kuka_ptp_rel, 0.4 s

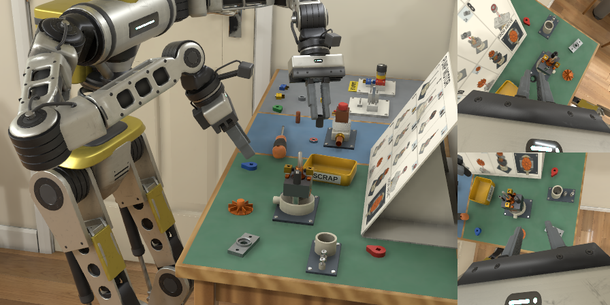R joints 62 59 -54 130 -111 79 32, 428 -165 185, 46 30 -84, 55 -84 0, 46. L joints 95 41 -93 104 -91 55 8, 501 53 186, 31 -48 -82, -84 -55 0, 15. Torso joints 426. Base. Camera 944 -1324 753, -39 82 -42, 90 43 1

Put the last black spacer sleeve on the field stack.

R: PTP_REL {A1 -0.30, A2 0.02, A3 -0.19, A4 0.02, A5 -0.38, A6 -0.27, A7 0.01}
L: PTP_REL {A1 -2.87, A2 -8.92, A3 -2.39, A4 -2.40, A5 -4.70, A6 -3.80, A7 3.28}
L: GRIP(0.0)
SET_torso({t1 2.3})
